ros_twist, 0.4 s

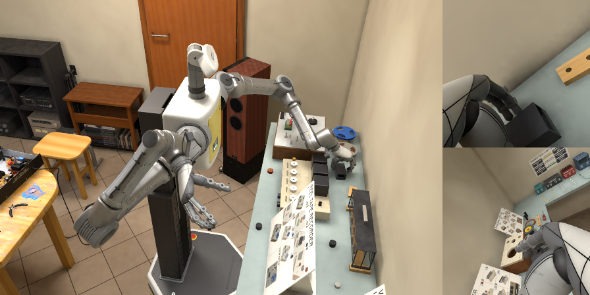R 258 -532 550, 91 -9 -39, -16 -97 -16, 104, tips 9 -10 133, 25 112 135, 7 113 135, -11 113 131. L 700 317 35, -2 14 -99, -100 -10 0, 59, tips 13 -14 134, 26 -88 135, 6 -89 135, -10 -43 71. Base. Camera 420 -1241 1305, -17 77 -61, 98 21 -1

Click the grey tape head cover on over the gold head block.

right_twist: {linear: {x: 0.000, y: 0.000, z: 0.000}, angular: {x: 0.00, y: 0.00, z: 0.00}}
right_gripper: {position: 0.104}
right_thumb: {thumb_x: 0.000, thumb_y: 0.000, thumb_z: 0.000}
right_index: {index_x: 0.000, index_y: 0.000, index_z: 0.000}
right_middle: {middle_x: 0.000, middle_y: 0.000, middle_z: 0.000}
right_ring: {ring_x: 0.000, ring_y: 0.000, ring_z: 0.000}
left_twist: {linear: {x: 0.000, y: -0.002, z: -0.005}, angular: {x: 0.00, y: 0.00, z: 0.00}}
left_gripper: {position: 0.053}
left_thumb: {thumb_x: 0.002, thumb_y: -0.011, thumb_z: 0.000}
left_index: {index_x: 0.000, index_y: 0.011, index_z: 0.000}
left_middle: {middle_x: 0.000, middle_y: 0.010, middle_z: 0.000}
left_ring: {ring_x: 0.000, ring_y: 0.000, ring_z: 0.000}
cmd_vel: {linear: {x: 0.000, y: 0.000}, angular: {z: 0.000}}
